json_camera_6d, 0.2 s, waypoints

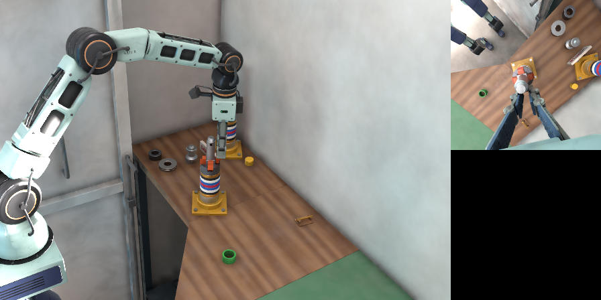R -12 -2 1549, -5 82 57, -2 -57 82, 14. Base. Camera 1092, 4 -82 -57
{"arm": {"position": [-0.012, -0.002, 1.549], "rotation": [-0.998, -0.030, -0.046, -0.021, -0.572, 0.820], "gripper": 0.014}, "base": [0.000, 0.000, 0.000]}

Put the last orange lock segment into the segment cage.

{"arm": {"position": [-0.013, 0.002, 1.551], "rotation": [-0.998, -0.040, -0.045, -0.014, -0.572, 0.820], "gripper": 0.006}, "base": [0.000, 0.000, 0.000]}
